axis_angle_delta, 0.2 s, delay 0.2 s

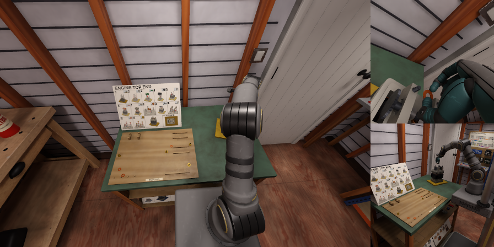R 585 -192 243, 0 0 -100, 86 -50 0, 6, tips 15 25 91, 15 50 92, 5 37 54. Base. Camera 17 154 745, 65 -4 -76, -6 -100 0

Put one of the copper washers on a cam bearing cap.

position: 0.1 -5.5 -0.9; rotation: -0.24 -0.06 -0.97 1.8; gripper: 0.0; thumb: 0.0 0.4 -0.2; index: 0.0 -0.3 -0.1; middle: 0.0 0.0 0.0
base: 0.0 0.0 0.0
